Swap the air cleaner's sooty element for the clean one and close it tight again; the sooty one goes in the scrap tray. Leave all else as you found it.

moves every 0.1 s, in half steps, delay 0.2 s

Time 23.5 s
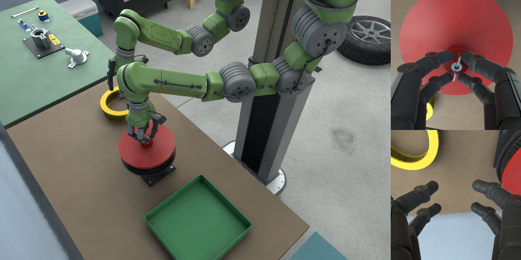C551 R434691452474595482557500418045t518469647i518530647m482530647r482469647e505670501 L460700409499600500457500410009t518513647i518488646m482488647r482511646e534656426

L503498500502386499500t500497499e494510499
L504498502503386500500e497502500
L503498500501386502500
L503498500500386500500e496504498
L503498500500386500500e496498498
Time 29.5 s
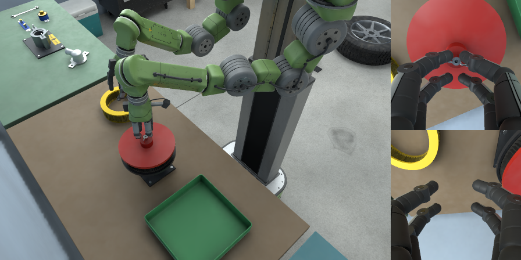C551 R434691452474595482557500418045t518469647i518530647m482530647r482469647e505670501 L460694409500600500496500400007t518512647i518488646m482488646r482511646e534650426

L503498500498614501500e500502500
L503498500500614500500
L503498500500614500500e497496500
L503498500498612501500e497502500
L504500499498604501500
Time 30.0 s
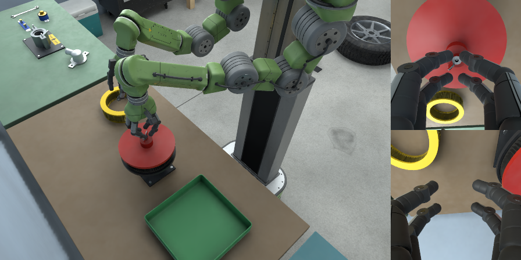C551 R434691452474595482557500418045t518469647i518530647m482530647r482469647e505671501 L460694409500600500412500452007t518512647i518488646m482488646r482511646e534647426

L503498500500568500500
L503498500500528500500
L503498500
hold
L503502500
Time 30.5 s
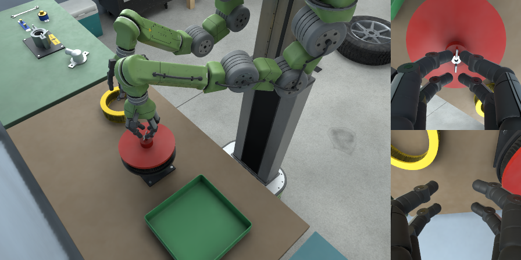C551 R434691452474595482557500418045t518469647i518530647m482530647r482469647e505671501 L460694409500600500401500512007t518512647i518488646m482488646r482511646e534646426

L503520500
L503536500500492500500
L504530499500454500500
L504510499500412500500
L503500500500390500500
L503500500501386502500
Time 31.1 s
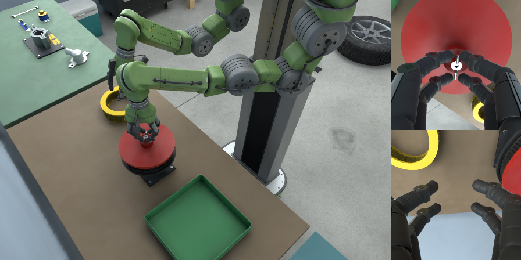C551 R434691452474595482557500418045t518469647i518530647m482530647r482469647e505671501 L460700409500600500400500499008t518512647i518488646m482488646r482511646e535650426

L504498499501386502500
L504498499500386500500
L503500500500386500500
L503500500500386500500t501498499
L503498500502386499500
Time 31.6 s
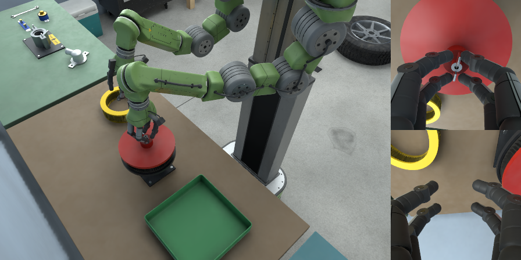C551 R434691452474595482557500418045t518469647i518530647m482530647r482469647e505671501 L460700408499600500448499414009t518513647i518488646m482488646r482511646e533656426

L503498500503386500500e495508496
L503498500501386502500t500497499
L506498501500386500500e498502497
L504498502500386500500e498498497
L503498500500386500500e497496500
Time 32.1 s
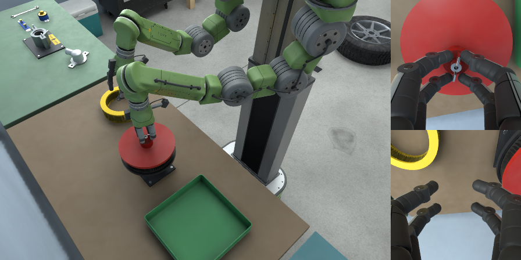C551 R434691452474595482557500418045t518469647i518530647m482530647r482469647e505671501 L460700408499600500547500412008t519513647i518488646m482488647r482511646e532660425

L503500500500386500500m500501500e499498498
L503494500501394502500
L503476500501432502500
L503460500500482500500
L503466500500542500500m500503499
